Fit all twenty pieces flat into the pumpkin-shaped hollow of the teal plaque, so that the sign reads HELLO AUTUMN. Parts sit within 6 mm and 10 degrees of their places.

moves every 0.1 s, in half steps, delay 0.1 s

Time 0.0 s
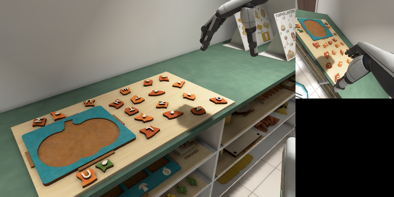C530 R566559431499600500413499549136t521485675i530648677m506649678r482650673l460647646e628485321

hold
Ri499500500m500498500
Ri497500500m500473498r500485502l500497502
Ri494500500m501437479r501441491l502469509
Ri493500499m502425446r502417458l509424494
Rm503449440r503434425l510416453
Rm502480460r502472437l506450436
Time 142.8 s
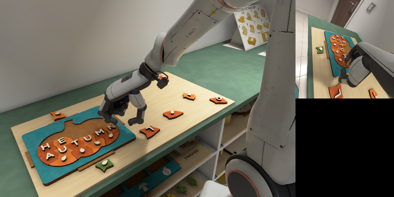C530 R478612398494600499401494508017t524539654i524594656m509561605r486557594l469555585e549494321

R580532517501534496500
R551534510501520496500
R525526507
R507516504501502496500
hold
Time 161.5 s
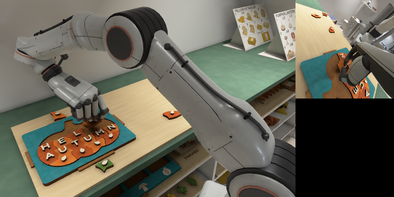C530 R445616404505600500593495464010t525543655i525587657m509563589r486561579l468559572e493530355

Rt500506498i501495498
R502500498500500502500t500504498i500497499
Rt500503499m500500502r500500502l501500502
Rm500499504r500499503l501499503
Rm500499504r500499503
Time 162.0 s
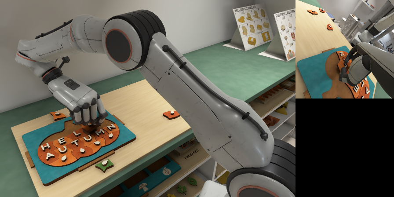C530 R445617404504600499593496463010t525543655i525587657m509563590r486560581l469559573e493530355

Rm500500503r500499502l501499502
hold
hold
R502500500
R504504503502502502500
R504508503
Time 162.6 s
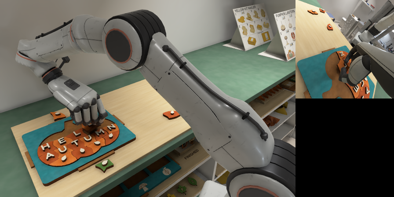C530 R445618404504600499593496462010t525543655i525587657m509563594r486559584l469557576e493530356

R502510500502500502500
R502510498r500500501
R502508498
R502508498
R501506494
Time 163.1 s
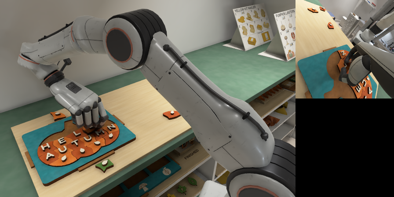C530 R445621404503600500593497462010t525543655i525587657m509563594r486559584l469557576e493530356

R500504492
hold
R502502498
hold
hold
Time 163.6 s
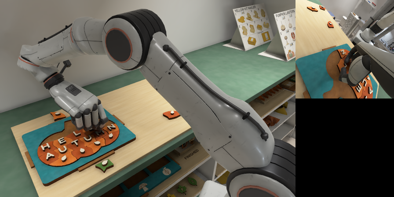C530 R445622403503600500593497462010t525543655i525587657m509563594r486559584l469557576e493529355

hold
Rt500501499i500499499
Rt500499500i500501500
hold
Rt500498500i500502500
Rt500498500i499504500m500499505r500500503l500498503
Rt500499500m500499507l500498506
Rm500499508
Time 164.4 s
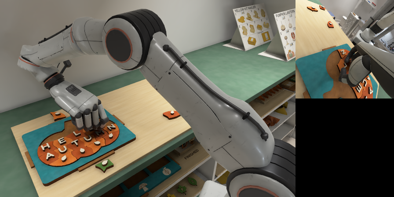C530 R445622403503600500593497462014t524541655i524591657m509562599r486559587l469556579e493529355

Rm500499505r499500503l501501504
Rm500500503l501500503
Rm500501502r500500503
Rr500500503
Rr500499502
R502496500m500500501r500499502
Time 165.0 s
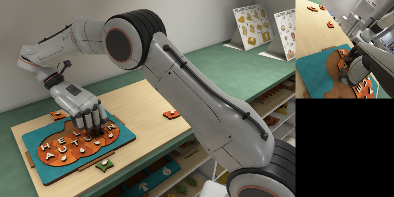C530 R445622403503600500593497462014t524541655i524592657m509562605r486559592l470555584e493529355

R502490500
R502484498r500499501
R508474502r500499501
R515464505
R540464514500498500500
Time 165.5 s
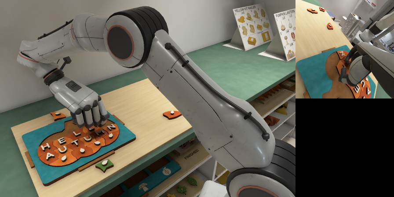C530 R446617404502600500593498462014t524541655i524592657m509562605r486557594l470555584e495527355

R572470525500494500500
R601482535498492500500
R616492542498492498500
R625498546498492498500
R627498547500492498500
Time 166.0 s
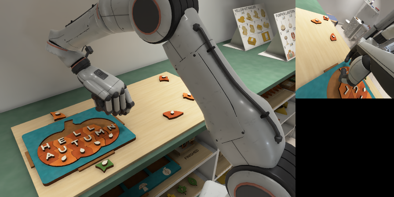C530 R469613413502600499595498468014t524541655i524592657m509562605r486557594l470555584e507517354

R628498545501492496500
R626500544501492496500
R627500547501492496500
R625500546499492496500
R627498547501492496500
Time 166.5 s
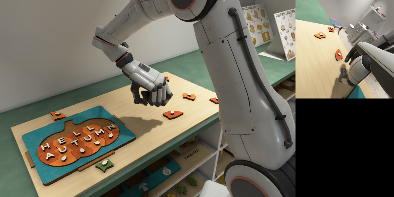C530 R503613426502600499597498476014t524541655i524592657m509562605r486557594l470555584e523508352

R625498546501492496500
R625498546501492496500
R625500546501492496500
R625500546501492496500
R625498546501492496500
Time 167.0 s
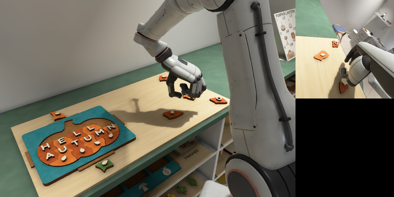C530 R537613438503600498599497484014t524541655i524592657m509562605r486557594l470555584e535504353

R625504548503490496500
R621512545503492496500
R605522538501494496500
R579530531501494496500
R549530520503496496500
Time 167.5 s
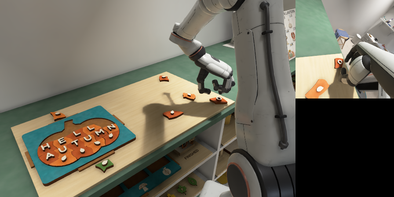C530 R569617451504600498600496491014t524541655i524592657m509562605r486557594l470555584e546506359

R523524509
R506514501
hold
hold
hold
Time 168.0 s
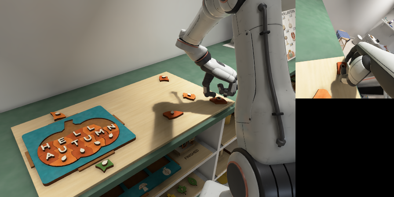C530 R573621452505600499600495492014t524541655i524592657m509562605r486557594l470555584e547507361

hold
hold
R498500498
hold
R498498498
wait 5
R500504500
R502508502502498502500
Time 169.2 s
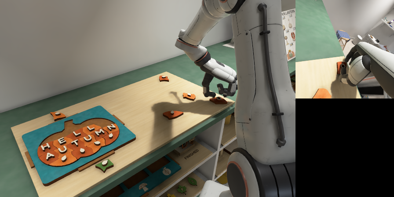C530 R572621452505600499600495492014t524541655i524592657m509562605r486557594l470555584e546507361

R502510502
R500508500
hold
hold
hold
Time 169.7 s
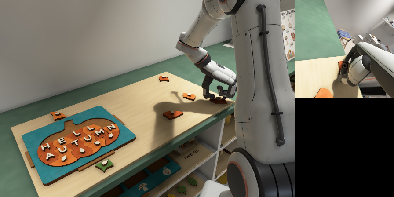C530 R572624453504600500600496493014t524541655i524592657m509562605r486557594l470555584e547507362

Rt500505500i501494500
hold
Ri501494500
Rt500502500i501494500
Rt500502500i501494500
Rt500503500i501494500
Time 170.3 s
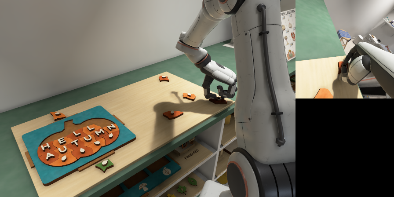C530 R572623453504600500600496493005t525546655i526583658m509562605r486557594l470555584e547507361

Rt500500499i500498498
R500500498t500503498i500496497m500500497r500500497l500501498
Rt501506497i501494496m500499495r500500496l501501496
Rr500500496
R500492498t500508497i501493497m500500495r500500496l501501496
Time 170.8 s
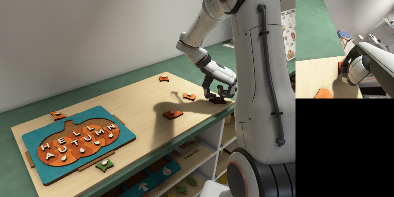C530 R572624453504600500600496493005t525546655i526583657m509561601r486557590l470556581e547507361

R500480498m500500495r500500496l501501497
R495464497m500500496r500501496l501501497
R485452493t501507497m500500496r500501496l500501497
R462452484500496500500m500500496r500501496l500501497
R431460476500492500500m500500496r500501496l500501497
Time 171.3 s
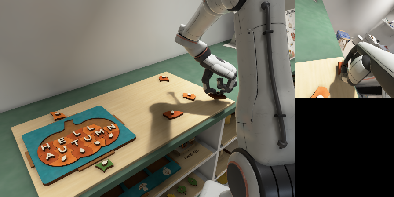C530 R569614451504600500600496494005t525546655i525583658m509561594r486558584l470558575e546504356

R403474466500488498500m500501497l500501497
R384488458500486498500m500502498r499502498
R376498456498486500500
R374500456498486502500m500502498r499502498
R374502456498486502500
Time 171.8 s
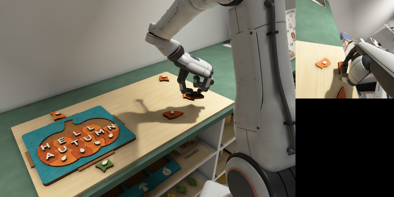C530 R538611441506600501600494506006t525546655i525583658m509564590r486560580l469559573e538501348

R372502455500486502500
R370502455499486504500
R372500455497486504500
R372500455498484502500
R374500458500484502500
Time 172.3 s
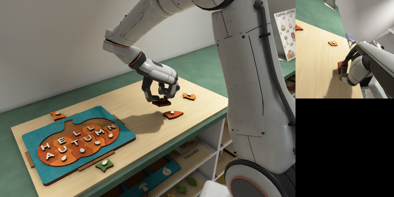C530 R507611430506600502598494518006t525546655i525583658m509564589r485561580l469559572e530502345

R374500458499486504500
R372500457497486504500
R372504457498486502500
R376510458500486502500
R393518464499486504500
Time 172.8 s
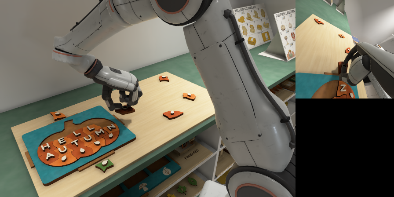C530 R472611418507600502595493531006t525546655i525583658m509564589r485561580l469559572e516507344

R416522471499488504500
R448522483
R477520493
R494512499
hold
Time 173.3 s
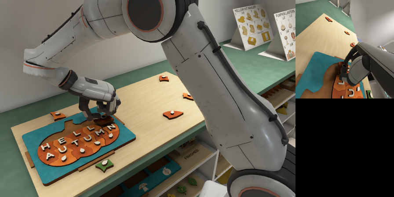C530 R456617413506600503593493537006t525546655i525583658m509564589r485561579l469559572e505513344

R502500500500498502500
hold
hold
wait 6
R504498501
hold
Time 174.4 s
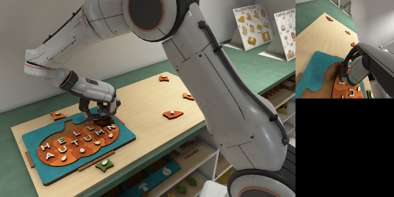C530 R456617413505600503592494538006t525546655i525583658m509564589r485561579l469559572e505513344

hold
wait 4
R502500500
R502504500498498502500
R504508503
R504510503
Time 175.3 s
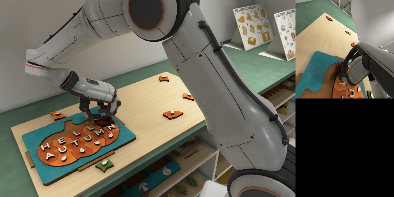C530 R456618413504600502592495539006t525546655i525583658m509564589r485561579l469559572e505513344

R502510500
R500510498
R502508498
R504506499
R505504497500498500500
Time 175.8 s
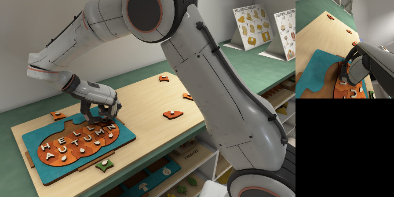C530 R456621413504600501592495539006t525546655i525583658m509564589r485561579l469559572e505514345

hold
R502500498
R502500500
hold
hold
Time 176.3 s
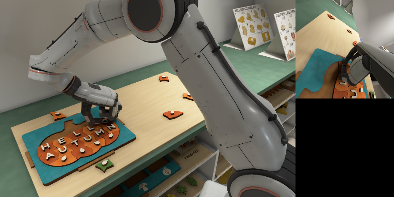C530 R457622413505600502592495540006t525546655i525583657m509564589r485561579l469559572e505513345

Rt500505498i501494497
Rt500501499i500498499
Rt500499500i500501500
Rt500498500i500502500
Rt500498500i500503500
Rt500498500i499505500m500498505r500498503l500499502
Rt500501500i499504499m500499508r500497509l501497508
Rm500499508r500499507l500498505
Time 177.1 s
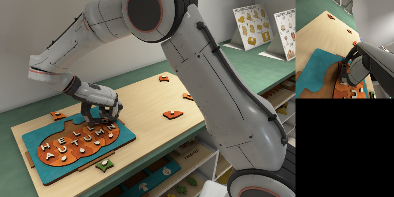C530 R457622413505600501592495540010t524544655i525587657m509563592r486559582l469558574e505513345

Rm500500509r500499504l502497505
Rm500500503r500500503l501498504
Ri500499500m500500503
Rm500500503r500500503l500500503
Rr500500503
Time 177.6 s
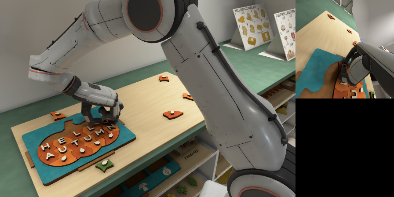C530 R457622413505600501592495540009t525545655i525588657m509562602r486558590l470555582e505513345

R502494500m499500503r500500503l501501502
R502486500r500499502
R500478500500498500500m500500502
R489468502500492500500
R474462509500482500500m500500501
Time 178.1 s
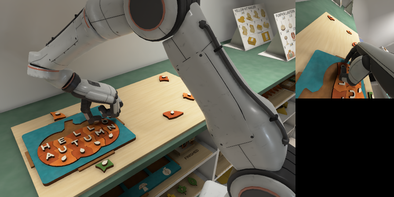C530 R456618413504600502591495542009t525545655i525588657m509562605r486557594l470555584e506512344

R441466520500462498500
R408476532502440498500
R381488541504424499500
R370496545504416499500
R364506544504416499500
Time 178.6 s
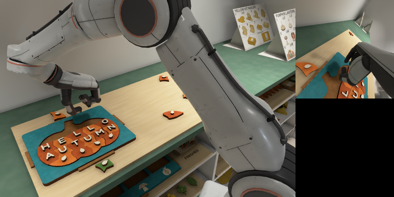C530 R430613422505600505554493584008t525545655i525588657m509562605r486557594l470555584e500516343

R371516541505420503500
R400526530505438505500
R428530522503456505500
R461528510503476505500
R485520503503490507500
